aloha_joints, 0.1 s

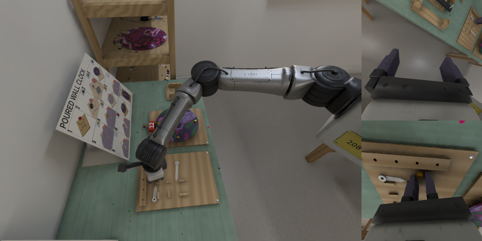R joints 80 58 -94 78 84 -73 -138, 583 -455 18, 8 -3 -100, -34 -94 0, 19. L joints 70 52 -44 127 81 -89 -129, 467 191 274, 43 -39 -81, -35 -90 25, 94. Torso joints 337. Base. Camera 659 -209 659, -40 -47 -79, -76 64 1
[1.226, 0.905, -0.776, 2.225, 1.417, -1.554, -2.244, 1.00, 1.402, 1.007, -1.647, 1.366, 1.465, -1.275, -2.412, 0.20, 0.337, 0.000, 0.000, 0.000]

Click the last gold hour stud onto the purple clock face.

[1.226, 0.905, -0.776, 2.225, 1.417, -1.554, -2.244, 1.00, 1.404, 1.006, -1.648, 1.367, 1.462, -1.277, -2.410, 0.00, 0.337, 0.000, 0.000, 0.000]
